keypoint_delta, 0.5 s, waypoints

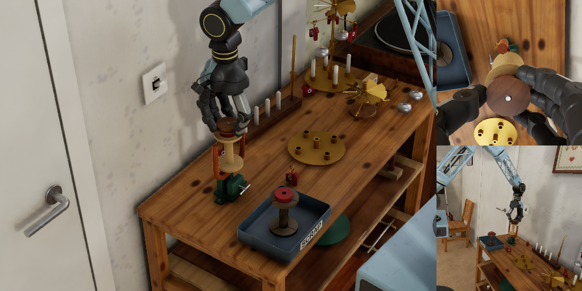R -21 1000 1449, -1 100 0, -67 -1 75, 49, tips 0 -38 176, 30 17 179, 0 34 178, -30 16 180. Camera 1223, -3 59 80, 100 4 0

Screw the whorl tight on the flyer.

R499500499441500500560501502t500530491i500484494m500486496r500482493
